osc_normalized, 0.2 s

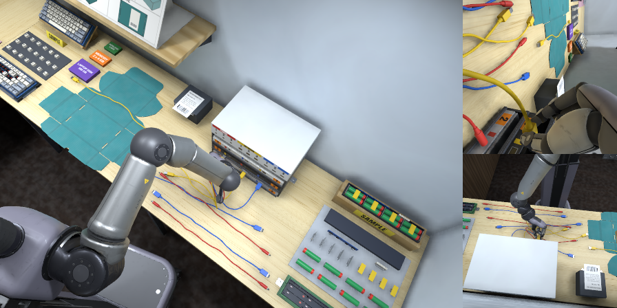R 529 -269 119, 54 -14 -83, 25 97 -1, 2, tips 12 30 105, 13 52 106, 5 38 53, -9 36 47. Base. Camera 81 -431 1130, 44 12 -89, 36 -93 5

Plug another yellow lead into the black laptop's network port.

[0.031, -0.007, -0.109, 0.000, 0.000, 0.000, 1.00, 0.000, 0.000, 0.000, 0.000, 0.000, 0.000, 0.000, 0.000, 0.000, 0.000, 0.000, 0.000, 0.000, 0.000, 0.000]
